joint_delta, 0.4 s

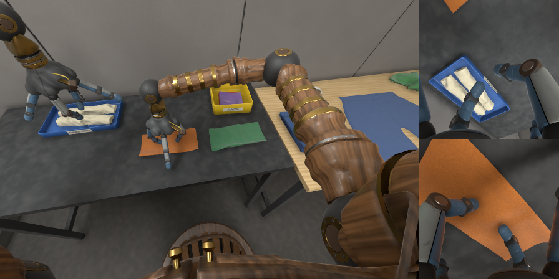R joints 13 89 -100 102 87 -81 0, 581 102 20, 0 0 -100, 2 100 0, 56, tips 0 -37 179, 144 0 160, 0 38 179, -146 0 157. L joints 68 102 -84 109 -76 91 -128, 620 389 223, -1 0 -100, -98 -17 1, 30, tips 0 25 179, 146 0 157, 0 -25 179, -146 0 158. Torso joints 263. Base. Head -10 54. Camera 109 -10 647, 58 -10 -81, -17 -99 0

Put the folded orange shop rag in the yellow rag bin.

R499496498498497502499501t500499501i503500497m499500500r500500500 L499500500499500500500499t500501500i499500500m500500500r500500500 B500500500
